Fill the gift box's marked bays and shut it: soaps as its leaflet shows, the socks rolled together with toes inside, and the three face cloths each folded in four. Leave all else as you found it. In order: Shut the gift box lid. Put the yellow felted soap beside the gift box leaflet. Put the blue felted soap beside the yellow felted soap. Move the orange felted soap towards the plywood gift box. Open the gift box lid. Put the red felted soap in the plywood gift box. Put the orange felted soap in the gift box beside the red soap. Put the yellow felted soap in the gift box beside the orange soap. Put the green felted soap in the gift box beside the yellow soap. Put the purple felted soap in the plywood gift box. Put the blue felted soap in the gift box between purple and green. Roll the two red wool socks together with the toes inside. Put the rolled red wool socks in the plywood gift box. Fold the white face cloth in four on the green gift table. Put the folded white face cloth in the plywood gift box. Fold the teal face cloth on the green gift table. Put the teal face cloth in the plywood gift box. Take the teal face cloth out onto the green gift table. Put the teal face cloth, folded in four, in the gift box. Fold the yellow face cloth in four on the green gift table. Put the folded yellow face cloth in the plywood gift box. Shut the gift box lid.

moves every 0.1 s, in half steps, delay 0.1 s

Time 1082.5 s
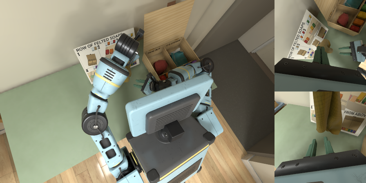C571 R521709335428560533542500591025e626685357 L507656356505589546564532430002e475642269

hold
hold
hold
hold
hold
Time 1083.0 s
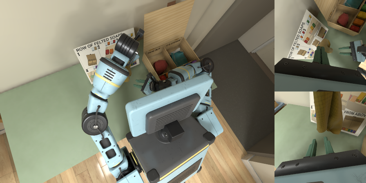C571 R521709335428560533542500591025e626685357 L507656356505589546564532430002e475642269

hold
hold
hold
hold
